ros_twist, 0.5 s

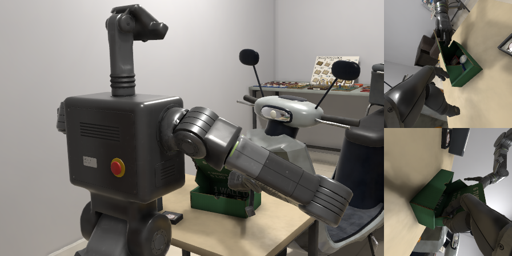R 438 -122 880, 88 10 -46, -12 99 0, 0, tips 14 40 124, 24 51 124, 8 52 123, -10 43 56, -22 41 51. L 451 140 920, 35 3 -94, -13 99 -2, 80, tips 15 1 125, 23 -94 125, 6 -94 125, -10 -40 66, -21 -39 59. Base. Camera -787 -795 1407, 79 58 -22, 58 -81 -4

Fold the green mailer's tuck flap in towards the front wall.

right_twist: {linear: {x: 0.003, y: -0.002, z: -0.001}, angular: {x: 0.00, y: 0.00, z: 0.00}}
right_gripper: {position: 0.000}
right_thumb: {thumb_x: 0.000, thumb_y: 0.000, thumb_z: 0.000}
right_index: {index_x: 0.000, index_y: 0.000, index_z: 0.000}
right_middle: {middle_x: 0.000, middle_y: 0.000, middle_z: 0.000}
right_ring: {ring_x: 0.000, ring_y: 0.000, ring_z: 0.000}
right_little: {little_x: 0.000, little_y: 0.000, little_z: 0.000}
left_twist: {linear: {x: 0.085, y: -0.218, z: 0.017}, angular: {x: -0.11, y: 0.57, z: 0.02}}
left_gripper: {position: 0.080}
left_thumb: {thumb_x: 0.000, thumb_y: 0.000, thumb_z: 0.000}
left_index: {index_x: 0.000, index_y: 0.000, index_z: 0.000}
left_middle: {middle_x: 0.000, middle_y: 0.000, middle_z: 0.000}
left_ring: {ring_x: 0.000, ring_y: 0.000, ring_z: 0.000}
left_little: {little_x: 0.000, little_y: 0.000, little_z: 0.000}
cmd_vel: {linear: {x: 0.000, y: 0.000}, angular: {z: 0.000}}
